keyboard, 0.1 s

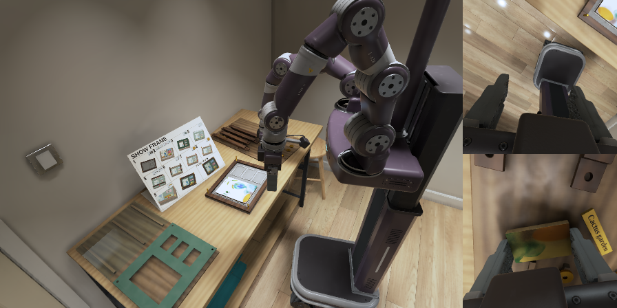R 119 842 1154, 0 100 0, 33 0 94, 74. L 82 549 589, -2 100 0, 18 0 98, 78. Base. Camera 870, -6 60 80, 100 9 0

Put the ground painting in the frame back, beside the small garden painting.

R> r14 s2 q2 x8
